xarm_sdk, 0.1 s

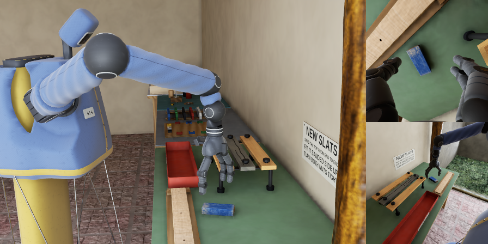R 717 -239 100, 0 1 -100, 46 89 1, 123, tips 0 -73 177, 15 72 178, -15 72 178. Base. Camera 925 -1608 650, -22 95 -23, 97 22 -3
arm.set_servo_cartesian([717.3, -239.4, 100.0, 179.6, -0.2, 152.9])
arm.set_gripper_position(687)
arm.move_thumb(0.0, -73.4, 176.7)
arm.move_index(15.2, 72.2, 178.5)
arm.move_middle(-15.2, 72.2, 178.4)
base.move(0.0, 0.0, 0.0)

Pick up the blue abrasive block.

arm.set_servo_cartesian([721.1, -248.3, 97.3, 179.6, -0.3, 141.4])
arm.set_gripper_position(691)
arm.move_thumb(0.0, -74.0, 177.1)
arm.move_index(15.2, 72.8, 178.4)
arm.move_middle(-15.2, 72.8, 178.3)
